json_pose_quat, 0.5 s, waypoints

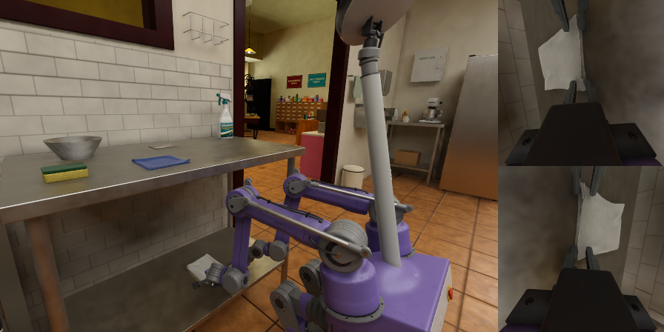R 539 109 271, 65 29 -70, 73 0 68, 19. L 535 223 271, 65 -29 -70, -73 0 -68, 18. Camera -283 774 1102, 69 -68 -25, -70 -71 2
{"right": {"position": [0.539, 0.109, 0.271], "rotation": [0.159, 0.613, 0.689, 0.353], "gripper": 0.019}, "left": {"position": [0.535, 0.223, 0.271], "rotation": [0.158, -0.612, 0.689, -0.353], "gripper": 0.018}}

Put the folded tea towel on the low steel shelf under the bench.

{"right": {"position": [0.514, 0.104, 0.286], "rotation": [0.123, 0.631, 0.695, 0.322], "gripper": 0.024}, "left": {"position": [0.511, 0.217, 0.286], "rotation": [0.125, -0.629, 0.696, -0.324], "gripper": 0.024}}
